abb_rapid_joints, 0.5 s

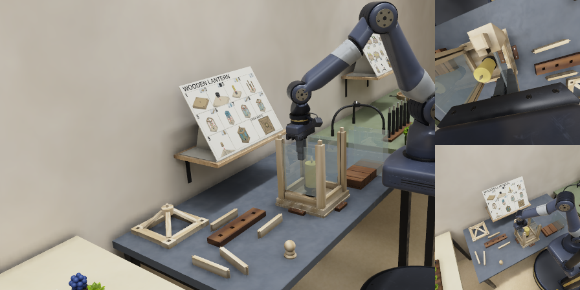R joints -46 36 88 0 57 46, 374 325 926, 0 0 -100, 1 100 0, 3. Torso joints 494. Base. Camera -384 1561 1462, 65 -70 -31, -75 -65 -9
MoveAbsJ [-45.9,35.8,87.8,0.1,56.7,46.3], vmax, fine, tool0;
g_MoveTo 2.5;
Set_torso [493.5];
Set_base [0.0,0.0,0.0];

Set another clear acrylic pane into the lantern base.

MoveAbsJ [-46.0,37.1,88.4,0.1,54.6,46.4], vmax, fine, tool0;
g_MoveTo 0.0;
